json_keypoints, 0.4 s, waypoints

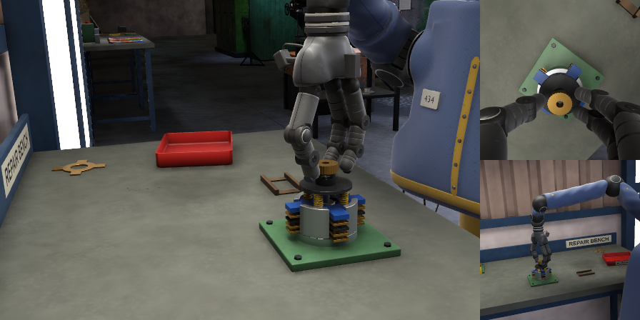R 701 273 124, 1 1 -100, -95 -30 -1, 41, tips 0 -33 177, 15 31 178, -15 31 178. Base. Camera 1172 902 347, -45 -85 -27, -88 48 -4
{"arm": {"points": [700.4, 272.6, 244.2, 730.6, 282.4, 124.5, 672.3, 264.1, 123.8], "thumb": [0.0, -32.8, 176.8], "index": [15.2, 31.0, 178.0], "middle": [-15.2, 30.5, 177.6]}, "base": [0.0, 0.0, 0.000]}

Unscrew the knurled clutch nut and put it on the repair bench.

{"arm": {"points": [700.1, 273.8, 243.9, 727.5, 258.2, 124.1, 675.2, 289.2, 123.6], "index": [15.2, 30.2, 177.9], "middle": [-15.2, 30.2, 177.5]}, "base": [-0.1, -0.3, -0.001]}
